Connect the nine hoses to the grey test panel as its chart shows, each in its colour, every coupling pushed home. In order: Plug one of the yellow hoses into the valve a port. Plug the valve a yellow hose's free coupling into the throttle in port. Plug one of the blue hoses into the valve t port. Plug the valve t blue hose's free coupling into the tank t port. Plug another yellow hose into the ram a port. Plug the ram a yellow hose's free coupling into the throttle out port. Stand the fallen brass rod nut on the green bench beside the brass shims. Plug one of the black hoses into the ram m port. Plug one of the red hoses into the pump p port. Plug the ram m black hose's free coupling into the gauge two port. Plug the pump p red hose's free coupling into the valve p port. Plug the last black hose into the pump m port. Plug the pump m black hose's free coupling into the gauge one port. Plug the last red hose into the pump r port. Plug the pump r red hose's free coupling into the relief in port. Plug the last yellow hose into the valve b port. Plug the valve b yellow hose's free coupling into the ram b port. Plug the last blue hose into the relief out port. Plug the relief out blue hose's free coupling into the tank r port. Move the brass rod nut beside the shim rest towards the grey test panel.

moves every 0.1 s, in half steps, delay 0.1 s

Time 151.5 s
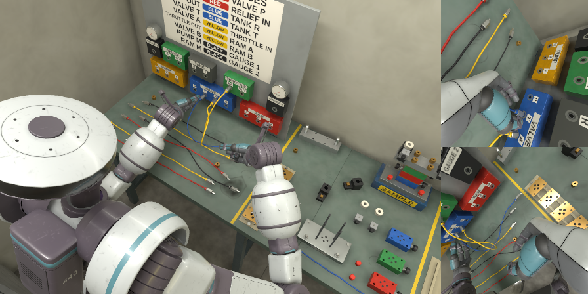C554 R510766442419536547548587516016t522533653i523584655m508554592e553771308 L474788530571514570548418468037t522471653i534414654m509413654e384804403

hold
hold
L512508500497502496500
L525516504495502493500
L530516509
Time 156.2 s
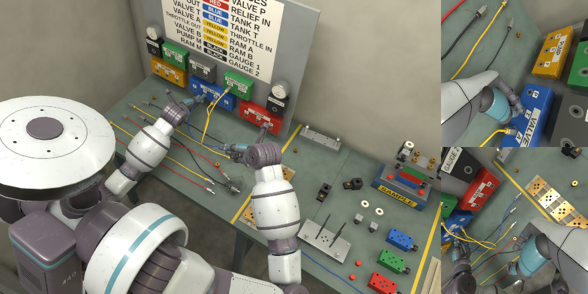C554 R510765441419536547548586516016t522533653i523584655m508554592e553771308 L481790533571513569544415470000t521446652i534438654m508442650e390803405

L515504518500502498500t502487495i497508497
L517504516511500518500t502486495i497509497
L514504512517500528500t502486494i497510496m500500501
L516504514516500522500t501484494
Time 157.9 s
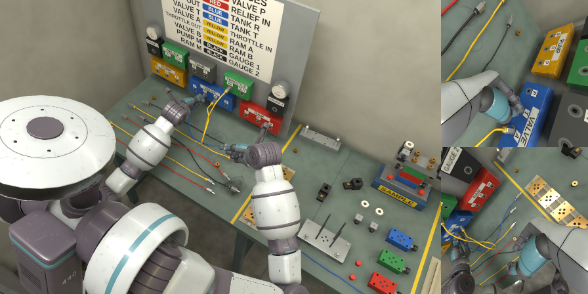C554 R510765441419536547548586516016t522533653i523584655m508554592e553771308 L482790534571513569545416469000t522445651i535438655m507444649e390803407

L499506496t503474487m500505497
Lt504473487i494516493m500506497
hold
Li496519492
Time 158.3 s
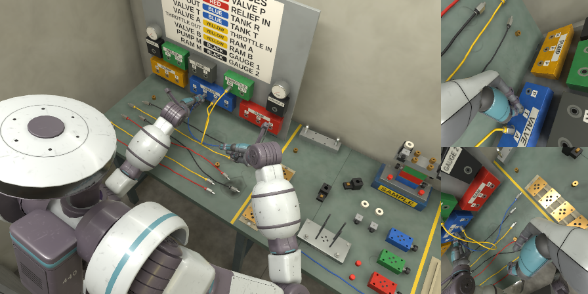C554 R510766442419536547548587516016t522533653i523584655m508554592e553771308 L481790534571512569545416469000t522444651i533437655m507443649e390803406

Li497520491
hold
Rt500497501i500504501 Lt504473487m500506497
Rt499485503i498518503
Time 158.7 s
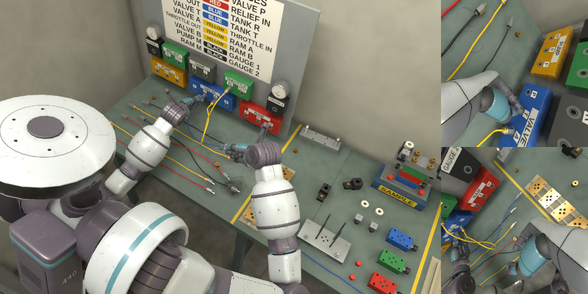C554 R510766442419536547548587516016t522533653i523584655m508554592e553771308 L481790534571512570545416469000t522444651i532435655m507444649e390803405

Rt499468502i498534501 L504508497
Rt500461499i499538497
Rt501469496i501526495
hold
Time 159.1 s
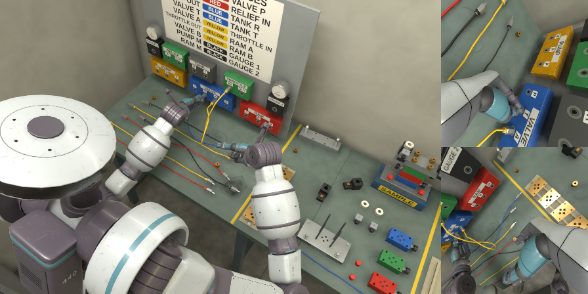C554 R510766442419536547548587516062t521503656i521617656m508554592e553771308 L481790534571512570545416469000t522444651i532435655m508443650e390803405

hold
hold
hold
hold
hold
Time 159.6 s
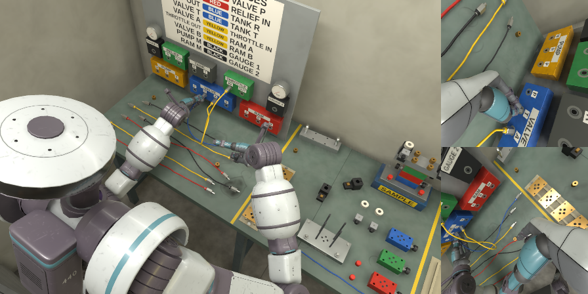C554 R510766442419536547548587516083t521486652i522626654m508554592e553771308 L481790534571512569545416469000t522444651i532435655m508443650e390803405

L500500500500500500500
hold
L502502500
hold
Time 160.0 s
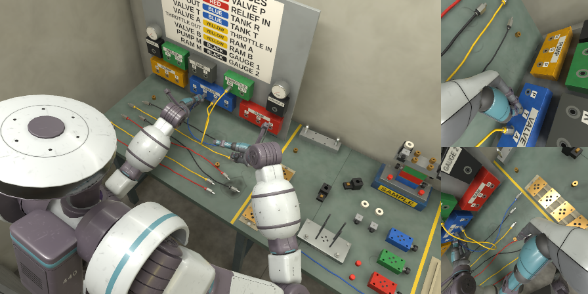C554 R510766442419536547548587516083t521486652i522626654m508554592e553771308 L481789534571511570545416468000t522444651i532435655m508443650e390803405

L500500500500500500500
hold
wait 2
Rt500505501i499499500 L502506500496502503500
Rt500508502i499496501 L504510497496504503500t502480490i498516493m500502499
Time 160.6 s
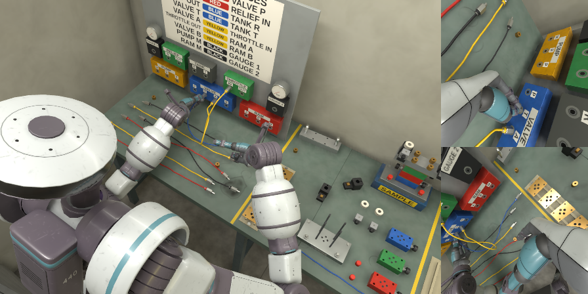C554 R510766442419536547548587516083t521486652i522626654m508554592e553771308 L481789534570511570545416468000t522444651i532435656m508443650e390803405

Rt500511501i500493500 L506512497496504501500t500499498i502496500m501489503
Rt500511500i500493499 L504510497496502501500t499518502i501486500m501477505
Rt500511500i500491499 Lt498523503i500482500m501475505
R502502502500500498500t500510500i500491500 L498506498i499484499m501473505
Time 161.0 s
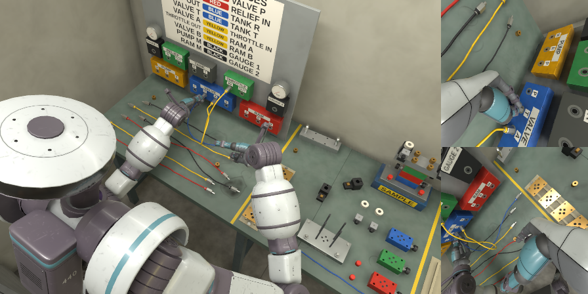C554 R510765442419536547548587516066t522498654i522617655m508554592e553771308 L481790534571512569544416469000t523446650i534432655m508439649e390803405

R505504505501498492500t500510500i500490500 L480504499i500487499m501474505
R512504510502496486500t500509497i500490495 L459486498498502500500i499493500m501484503
R518506511504494475500t501510490i501490489 L439472484498510500500i500499501m500501501e436502504
R522510509505492467500t502510485i502491485 L428468467496518503500i499503501m500507500e408502507
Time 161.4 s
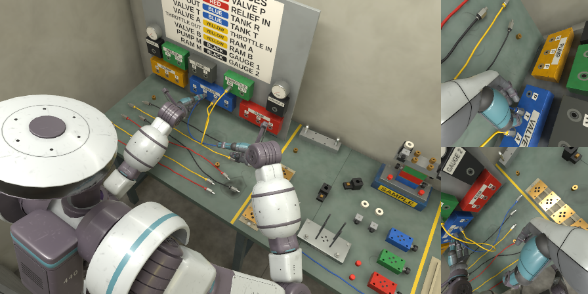C554 R511766442420538546551585517050t522509653i522606654m508554592e554770309 L479790533571513569545416469033t521466654i534415654m509411655e387804405

R524512508506490465500t502509484i503491486 L422468458497528505500e390496510
R526512512506490465500t501506489i502491491 L428470453495534507500e381490513
R527514514504490465500t500507494i501491496 L432474452495538507500e377482518
R527514514504490465500t500509498i500497499 L436476454495540507500e379474517
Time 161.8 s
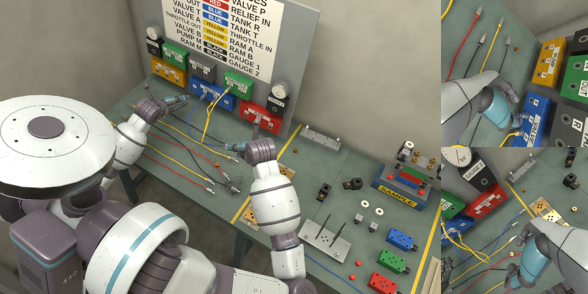C554 R516769444428554543567570524030t524523637i524592637m508554592e557766310 L464783525580516557542416465031t521467654i533416655m509416655e366803406

R529514514504490465500i500497500 L442472455495538505500e390468522
R528514512504490465500t500498502i500497500 L455464457495538507500
R528518512504488465500t501506497i502486496m501500498 L480456461493540507500
R529516514504486465500t500500499i500498500m500500501 L503450467493540507500
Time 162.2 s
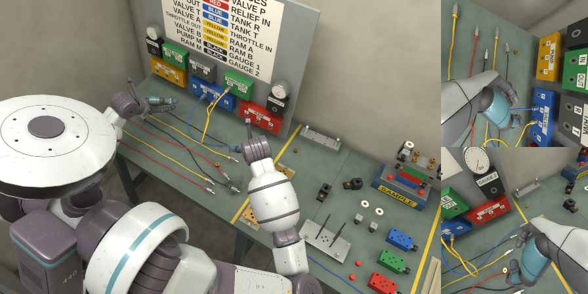C554 R523773447443572540582547534018t524531634i525585635m508554592e560763312 L451776513592523531535417457030t521467654i533417655m509416655e343797410

R531518515503486465500t500501499i500500501m500500501 L519452469493538509500
R531518515503484465500t500500501i499506502 L525458464493538509500
R531518513501482467500 L521468452493538509500
R529518514499482468500 L513480443493538509500
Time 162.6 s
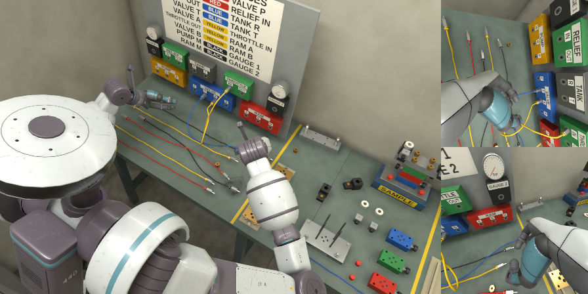C554 R530777450457582537586526543015t524532633i526581635m508554593e562760313 L453767506596529507528416453030t521467654i533417655m509416655e338789423

R529518516499480470500 L508488438495538507500
R531518515497478470500 L508494434495538507500
R533520515494476473500e515476508 L507500432493538509500
R533518517492476475500e516474512 L509504432493538509500
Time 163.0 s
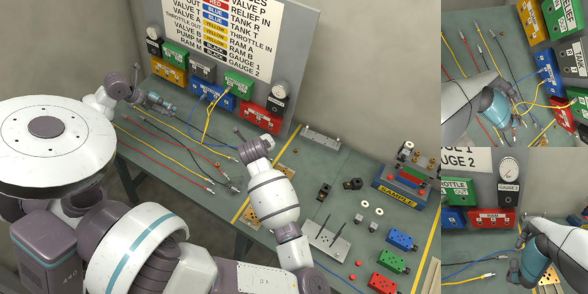C554 R537781453472591531583506556015t525533633i526584635m508554593e564757313 L456764492592534481521416450030t521467654i533417655m509416655e335785429

R533520517488474478500 L516514437493538509500
R531520515487472480500 L523522444493536509500
R533518517485472480500 L531534451493536507500
R533520517485474480500 L534542458493534507500
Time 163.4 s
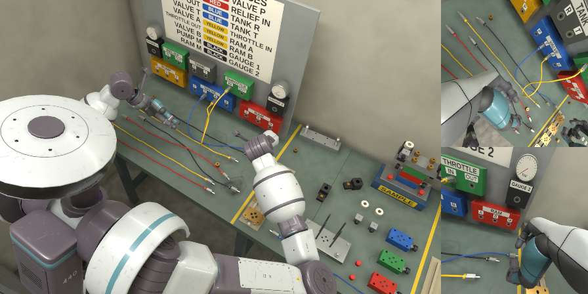C554 R545786457486597518568496573015t525533633i526584635m508554593e567752317 L459766476579539453512415449030t521467654i533417655m509416655e336782434

R531526519487472482500 L532538471495526507500
R534536523487474482500 L523530482497518505500
R535558529490480485500 L513516492498510502500
R532572533494488491500e490510528 L504506497
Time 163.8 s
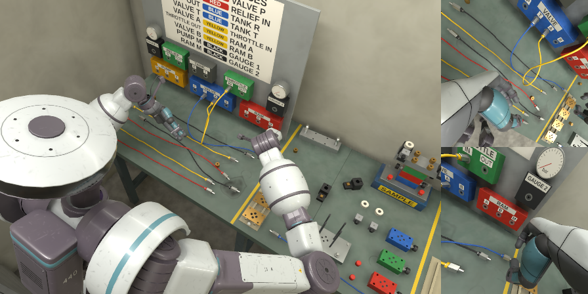C554 R552791460496600507553496584015t525533633i526584635m508554593e569748322 L464773468567540438506413451030t521467654i533417655m509416655e342782437

R523568529499494496500
R515548520
R506526509
hold
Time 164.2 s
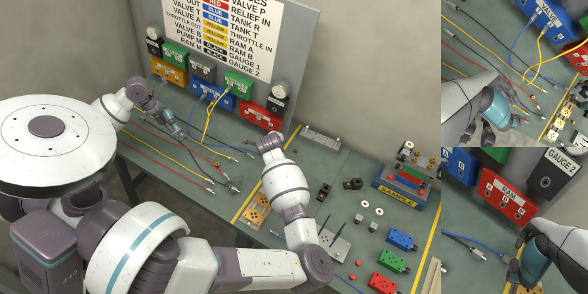C554 R558805466502600503546497589015t525533633i526584635m508554593e567751327 L465775468565540436505413451030t521467654i533417655m509416655e342782437

hold
hold
hold
Lt500505500i500493501m499505497
